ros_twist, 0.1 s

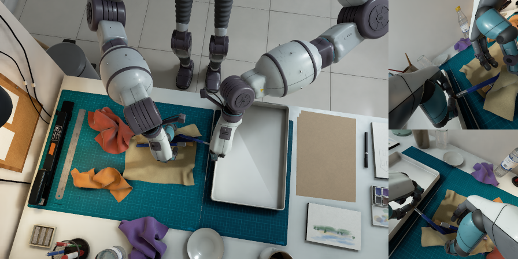R 677 -23 66, -50 17 -85, 87 5 -50, 55, tips 21 20 153, 30 95 154, 6 96 154. L 679 135 46, 0 1 -100, -100 4 0, 0, tips 24 -48 133, 28 -67 136, 9 -55 79. Base. Camera 924 78 1038, -29 -3 -96, -14 99 1

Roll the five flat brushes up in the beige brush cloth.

right_twist: {linear: {x: -0.053, y: 0.014, z: -0.024}, angular: {x: 0.00, y: 0.00, z: 0.00}}
right_gripper: {position: 0.055}
right_thumb: {thumb_x: 0.000, thumb_y: 0.000, thumb_z: 0.000}
right_index: {index_x: 0.000, index_y: 0.000, index_z: 0.000}
right_middle: {middle_x: 0.000, middle_y: 0.000, middle_z: 0.000}
left_twist: {linear: {x: 0.000, y: 0.000, z: 0.000}, angular: {x: 0.00, y: 0.00, z: 0.00}}
left_gripper: {position: 0.000}
left_thumb: {thumb_x: 0.000, thumb_y: 0.000, thumb_z: 0.000}
left_index: {index_x: 0.000, index_y: 0.000, index_z: 0.000}
left_middle: {middle_x: 0.000, middle_y: 0.000, middle_z: 0.000}
cmd_vel: {linear: {x: 0.000, y: 0.000}, angular: {z: 0.00}}
